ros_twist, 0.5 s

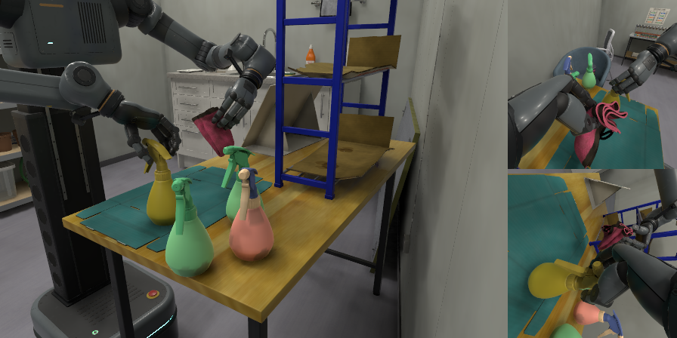R 490 -43 168, 58 0 -82, 0 100 0, 40, tips 17 18 124, 26 75 125, 6 75 125, -15 75 121. L 506 144 220, -43 -48 -76, -74 67 1, 7, tips 13 -26 123, 24 -48 124, 6 -50 125, -12 -46 120. Base. Camera 1148 -534 413, -58 75 -34, 79 61 -1

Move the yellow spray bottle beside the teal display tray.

right_twist: {linear: {x: 0.002, y: 0.001, z: 0.103}, angular: {x: 0.00, y: 0.00, z: 0.00}}
right_gripper: {position: 0.040}
right_thumb: {thumb_x: 0.000, thumb_y: 0.000, thumb_z: 0.000}
right_index: {index_x: 0.000, index_y: 0.000, index_z: 0.000}
right_middle: {middle_x: 0.000, middle_y: 0.000, middle_z: 0.000}
right_ring: {ring_x: 0.000, ring_y: 0.000, ring_z: 0.000}
left_twist: {linear: {x: 0.000, y: 0.000, z: 0.000}, angular: {x: 0.00, y: 0.00, z: 0.00}}
left_gripper: {position: 0.000}
left_thumb: {thumb_x: 0.000, thumb_y: 0.000, thumb_z: 0.000}
left_index: {index_x: 0.000, index_y: 0.000, index_z: 0.000}
left_middle: {middle_x: 0.000, middle_y: 0.000, middle_z: 0.000}
left_ring: {ring_x: 0.000, ring_y: 0.000, ring_z: 0.000}
cmd_vel: {linear: {x: 0.000, y: 0.000}, angular: {z: 0.000}}
